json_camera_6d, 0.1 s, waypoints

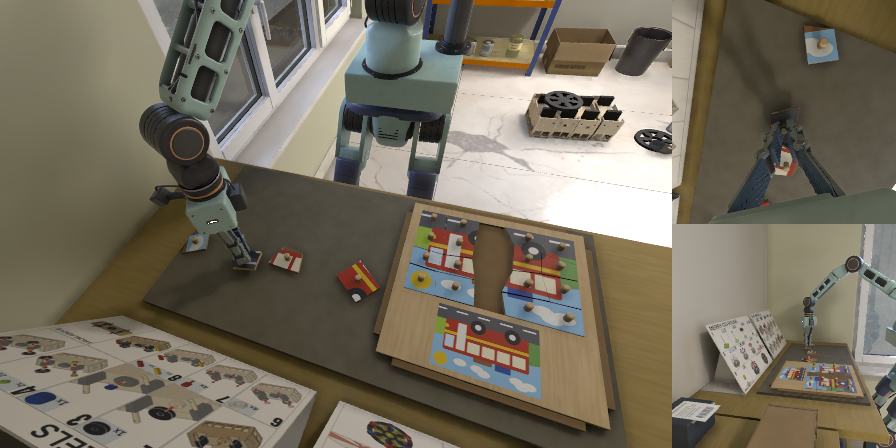R -191 56 633, 8 63 78, -25 -74 62, 11. Base. Camera 576, -7 -62 -78
{"arm": {"position": [-0.191, 0.056, 0.633], "rotation": [-0.965, 0.243, -0.096, -0.249, -0.740, 0.624], "gripper": 0.011}, "base": [0.000, 0.000, 0.000]}

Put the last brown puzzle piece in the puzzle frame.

{"arm": {"position": [-0.183, 0.044, 0.619], "rotation": [-0.940, 0.306, -0.148, -0.330, -0.717, 0.614], "gripper": 0.000}, "base": [0.001, 0.000, 0.001]}
